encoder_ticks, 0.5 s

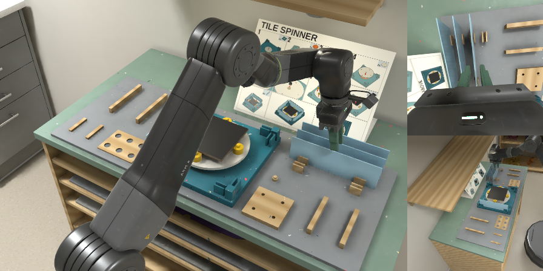R joints 10 56 53 -12 69 84, 697 -225 124, 0 -21 -98, -100 0 0, 22. Torso joints 494. Base. Camera -214 -396 888, 64 41 -65, 53 -85 -1
2164,2685,2655,1906,2832,3009,22,494,0,0,2048

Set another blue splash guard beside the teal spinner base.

2163,2699,2661,1904,2812,3014,22,494,0,0,2048
